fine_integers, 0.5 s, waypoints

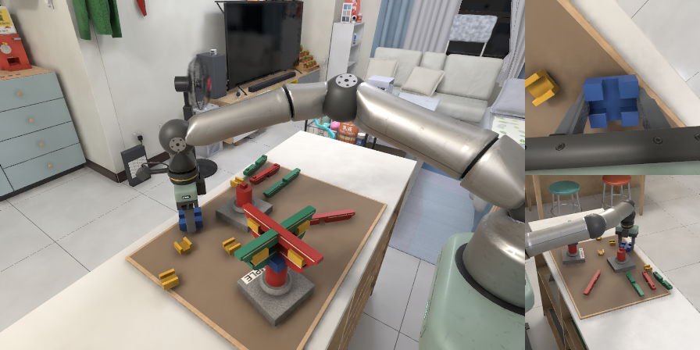R 673 166 800, 0 0 -100, 76 -65 0, 55. Camera 207 535 1283, 48 -70 -53, -82 -57 1
67280,16580,79980,-28518,-13136,69,5539

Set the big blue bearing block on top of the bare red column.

67336,16527,82565,-28531,-13136,-11,4534
